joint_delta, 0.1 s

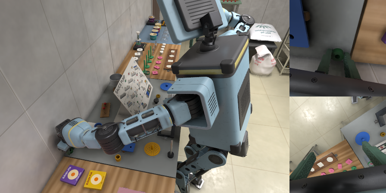R joints 67 103 -25 129 -68 102 -147, 277 -439 338, 0 0 -100, 0 100 0, 110. L joints 86 53 -87 56 84 -59 17, 581 525 17, 20 4 -98, -22 98 -1, 28. Torso joints 468. Base. Camera -125 807 916, 43 -64 -64, -84 -54 -3

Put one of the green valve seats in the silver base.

R501502498501501499499500 L525524497539503477483490 B500500500
